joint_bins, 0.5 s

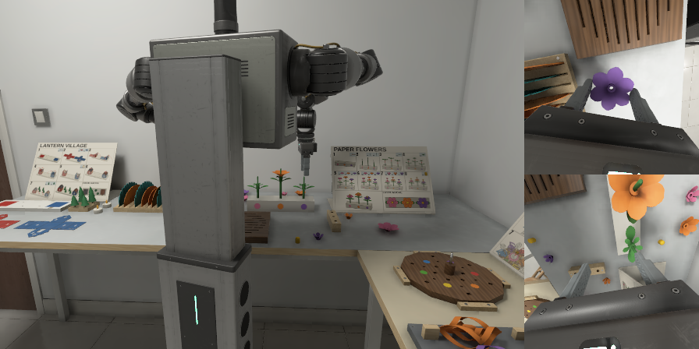R joints 98 17 -117 108 -64 0 70, 471 -139 188, 0 -1 -100, 95 32 -1, 80. L joints 73 53 -121 141 -52 -36 64, 247 262 100, -3 -21 -98, -99 14 0, 66. Torso joints 853. Base. Camera -741 -369 474, 92 32 -24, 32 -95 -1

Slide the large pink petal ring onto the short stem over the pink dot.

120 183 106 160 140 96 81 184 166 65 146 115 107 165 218 149 131 128 128 128
